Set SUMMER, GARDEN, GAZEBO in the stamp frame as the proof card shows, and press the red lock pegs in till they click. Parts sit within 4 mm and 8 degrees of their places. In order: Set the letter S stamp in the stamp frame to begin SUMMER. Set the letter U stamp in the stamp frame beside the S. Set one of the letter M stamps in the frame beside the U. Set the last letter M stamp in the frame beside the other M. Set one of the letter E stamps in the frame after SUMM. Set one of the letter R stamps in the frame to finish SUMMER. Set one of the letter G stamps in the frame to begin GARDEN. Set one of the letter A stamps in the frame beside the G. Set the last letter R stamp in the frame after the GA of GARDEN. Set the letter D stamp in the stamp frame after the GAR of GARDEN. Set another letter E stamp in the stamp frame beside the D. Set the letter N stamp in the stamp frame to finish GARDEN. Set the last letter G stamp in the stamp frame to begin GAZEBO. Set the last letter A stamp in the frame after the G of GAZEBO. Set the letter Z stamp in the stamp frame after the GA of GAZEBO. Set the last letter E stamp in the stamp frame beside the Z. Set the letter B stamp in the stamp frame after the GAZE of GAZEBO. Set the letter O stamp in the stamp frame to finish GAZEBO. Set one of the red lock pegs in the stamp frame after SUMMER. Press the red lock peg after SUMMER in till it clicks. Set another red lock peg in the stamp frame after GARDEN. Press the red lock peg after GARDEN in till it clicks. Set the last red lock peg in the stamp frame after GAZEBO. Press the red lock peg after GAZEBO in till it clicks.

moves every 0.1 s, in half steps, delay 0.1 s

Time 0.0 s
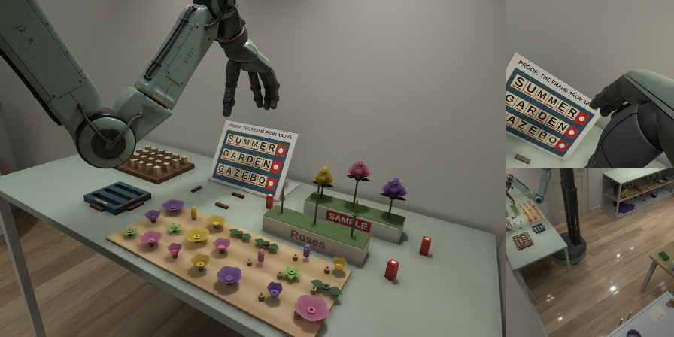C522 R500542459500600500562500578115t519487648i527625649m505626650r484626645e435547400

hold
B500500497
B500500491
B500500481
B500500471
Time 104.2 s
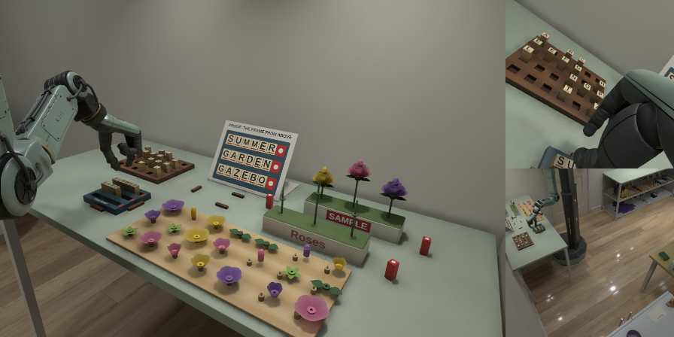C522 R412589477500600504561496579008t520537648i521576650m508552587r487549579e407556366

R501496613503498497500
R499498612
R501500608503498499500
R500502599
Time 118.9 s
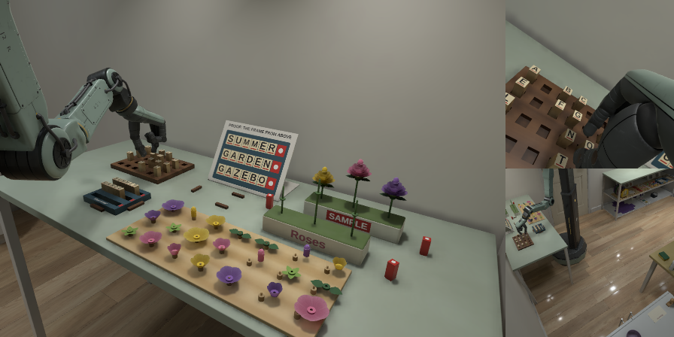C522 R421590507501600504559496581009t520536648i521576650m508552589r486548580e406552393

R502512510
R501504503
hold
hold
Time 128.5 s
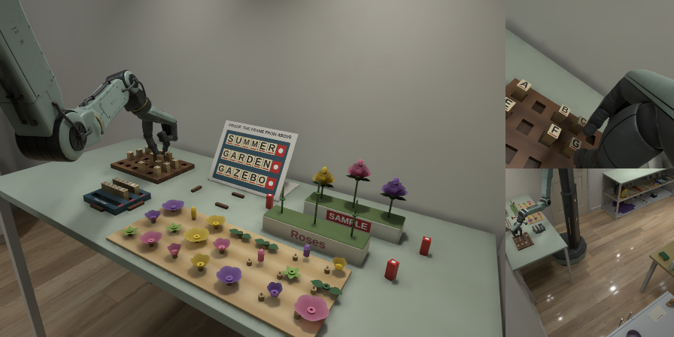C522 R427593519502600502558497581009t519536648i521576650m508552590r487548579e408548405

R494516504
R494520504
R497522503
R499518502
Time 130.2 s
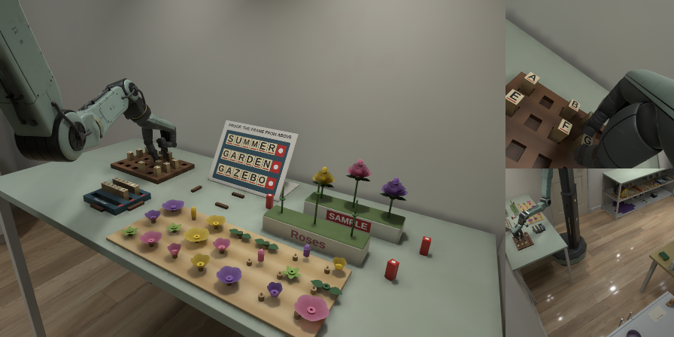C522 R426598520502600502558497581001t519540649i521570650m508552586r487548577e408548405

R500480500m500500496r500500497
R500474500m500500496r500500497
R500466500m500500496r500501497
R500462500
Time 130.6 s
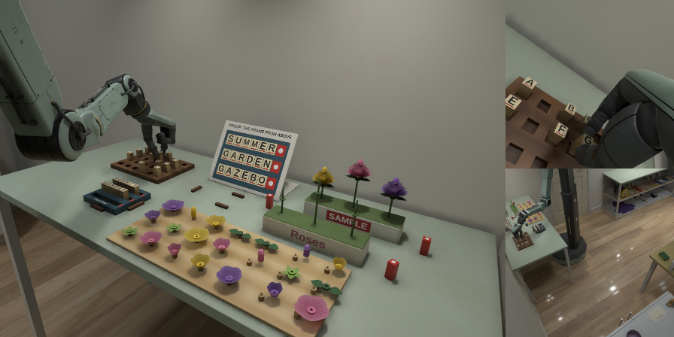C522 R426594519502600503558497581001t519541649i521570650m508552582r487548573e408548405

R500468500t503515496m500500496r500501497
R500478500
R500488500m500501497r500501498
hold
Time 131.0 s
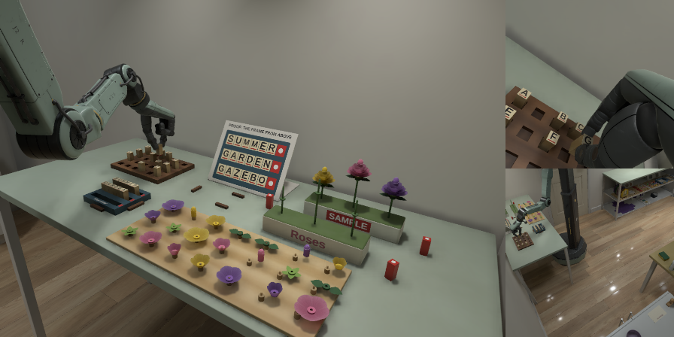C522 R426588520502600503558497581001t519541649i521570650m508552577r486550569e408547406

Rt502515495m500502499r500502498
hold
R499498497
R494490484503502499500
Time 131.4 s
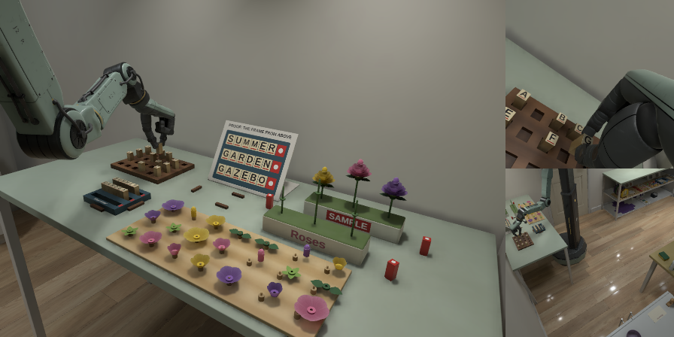C522 R426587520502600502558497581002t519541649i521570650m509554576r486552567e408547406

R486482467505504498500
R474480446504504500500
R466482427503502499500
R458488410
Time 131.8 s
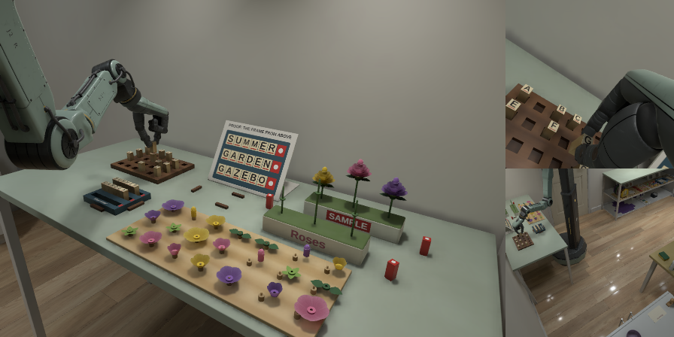C522 R422584511502600506560494580002t519541649i521570650m509554576r486552567e407550399

R452492399500502500500
R451496391499502502500
R450498389
R453502388497498503500
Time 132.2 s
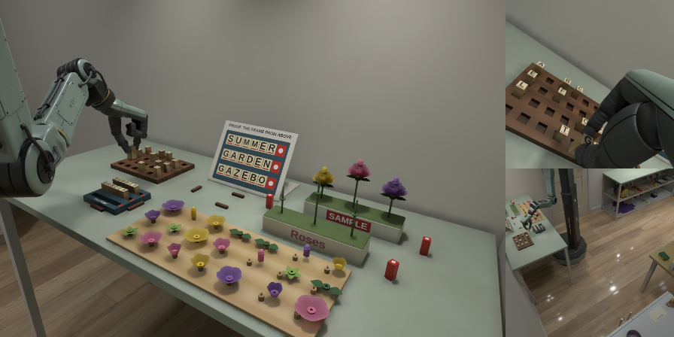C522 R412582488503600507561493579002t519541649i521570650m509554576r486552567e405555380

R454508390497496503500
R458516399495496502500
R462524410494496504500
R473534430495496502500
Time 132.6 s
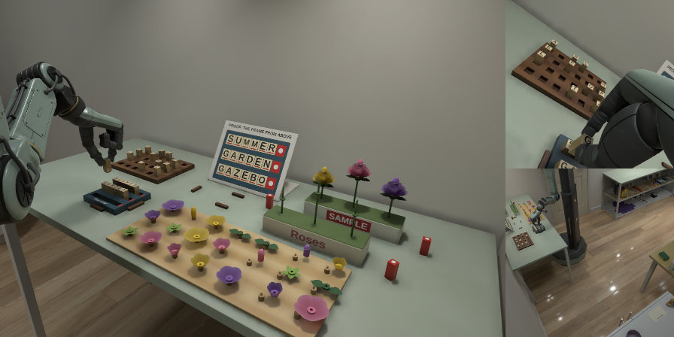C522 R402584465501600505559495580002t519541649i521570650m509554576r486552567e409555359

R481542451494496499500
R489542471
R495534487
R498520495
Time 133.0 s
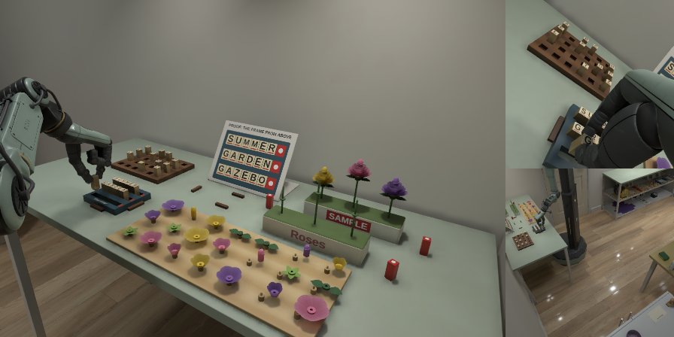C522 R399592456502600503558497582002t519541649i521570650m509554576r486552567e413554348

hold
R500500500
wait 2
R495502502500502500500
R491504505501506498500
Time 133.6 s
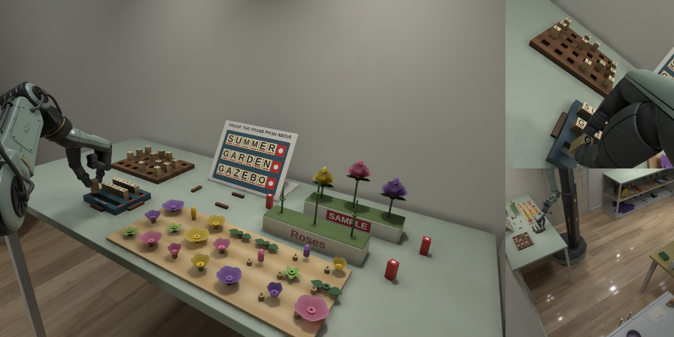C522 R398594455501600502558497582002t519541649i521570650m509554576r486552567e414554348

R492506507502508496500
R494508504
R497508501
R500510500
